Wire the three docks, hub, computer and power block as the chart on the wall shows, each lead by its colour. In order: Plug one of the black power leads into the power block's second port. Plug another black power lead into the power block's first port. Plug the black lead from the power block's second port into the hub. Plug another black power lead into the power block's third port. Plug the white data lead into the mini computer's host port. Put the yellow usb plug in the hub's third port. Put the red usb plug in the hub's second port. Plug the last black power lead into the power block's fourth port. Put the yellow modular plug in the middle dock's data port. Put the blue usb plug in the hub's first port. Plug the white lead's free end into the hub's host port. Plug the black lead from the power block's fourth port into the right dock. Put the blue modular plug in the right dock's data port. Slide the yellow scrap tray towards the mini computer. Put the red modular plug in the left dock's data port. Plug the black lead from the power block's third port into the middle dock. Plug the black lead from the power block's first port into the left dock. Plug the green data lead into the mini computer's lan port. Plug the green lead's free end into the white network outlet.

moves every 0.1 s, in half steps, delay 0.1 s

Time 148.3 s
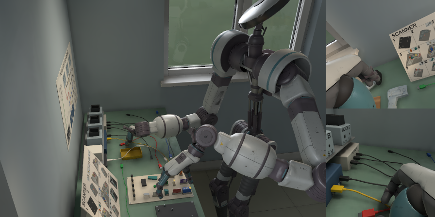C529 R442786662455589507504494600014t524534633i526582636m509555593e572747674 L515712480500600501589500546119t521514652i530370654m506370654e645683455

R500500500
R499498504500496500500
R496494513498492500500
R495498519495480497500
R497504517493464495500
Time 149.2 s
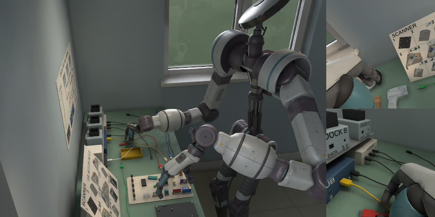C529 R441787664459591490474499596014t524534633i526582636m509555593e576744691 L515712480500600501589500546119t521514652i530370654m506370654e645683455

R498504502496482499500
R500502500498490498500
R500500500
hold
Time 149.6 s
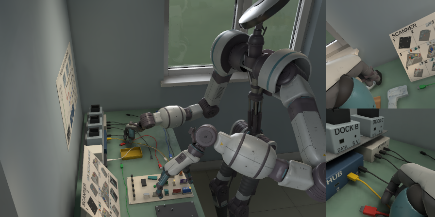C529 R441788664463591481460503592014t524534633i526582636m509555593e577741698 L515712480500600501589500546119t521514652i530370654m506370654e645683455

hold
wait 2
R500502500
hold
hold
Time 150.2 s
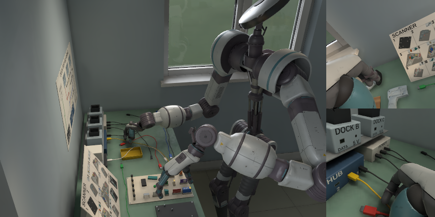C529 R441788664463591481460503592014t524534633i526582636m509555593e577741698 L515712480500600500589500546119t521514652i530370654m506370654e645683455

hold
R496502501
R488508500
R482514499
R479518498
R481518497
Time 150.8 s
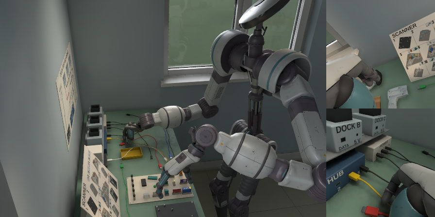C529 R439790664463591481460503592014t524534633i526582636m509555593e576741697 L515712480500600500589500546119t521514652i530370654m506370654e645683455

R485518497
R493516497
R498512498
R498508500
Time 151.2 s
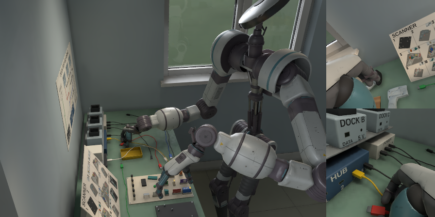C529 R436793664464591481460503592014t524534633i526582636m509555593e574742695 L515712480500600500589500546119t521514652i530370654m506370654e645683455

R500504500498500500500
Ri500501500
hold
Rt500501500i500498500
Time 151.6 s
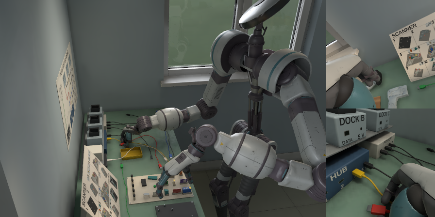C529 R436794664463591480460503591014t524534633i526582635m509555593e574742695 L515712480500600501589500546119t521514652i530370654m506370654e645683455

R500500500t500505500i500496500
R500498500i500495500
R500498500i500495500e497498507
Ri500495500
Rt500501500i500495500
